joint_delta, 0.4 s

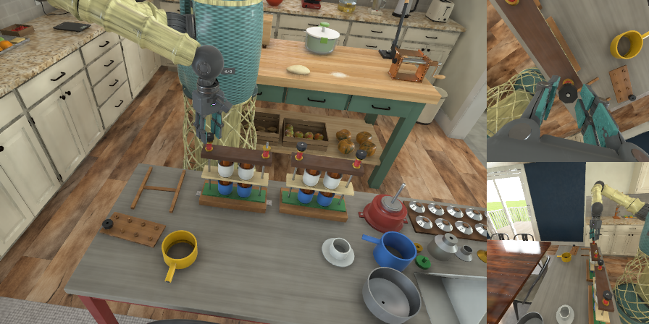R joints 128 41 56 123 -69 -70 -135, 597 -122 1137, 0 0 -100, 41 -91 0, 40. Torso joints 734. Camera 1343 -193 1674, -73 19 -66, 19 98 7

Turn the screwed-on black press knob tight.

R501500499500500501505481
